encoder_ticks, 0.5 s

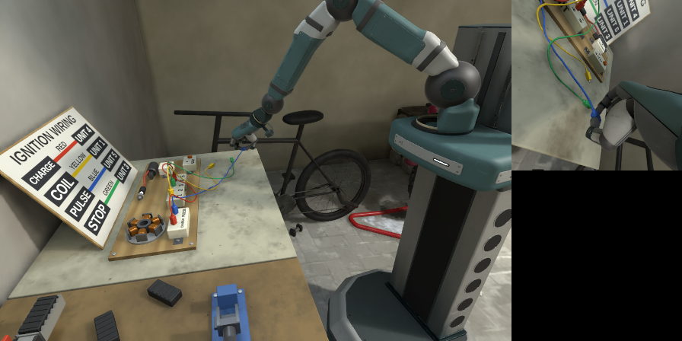R joints 46 48 101 -11 -30, 492 -446 870, -11 -32 -94, 93 -38 2, 2, tips 17 34 106, 18 58 107, 6 45 63. Torso joints 672. Base. Camera 727 556 1327, -24 -85 -47, -96 29 -5
2566,2595,3198,1918,1710,2,17,34,106,18,58,107,6,45,63,672,0,0,2048

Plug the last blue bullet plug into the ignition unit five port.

2542,2561,3153,2023,1983,0,20,52,96,21,42,97,6,45,63,672,0,0,2048
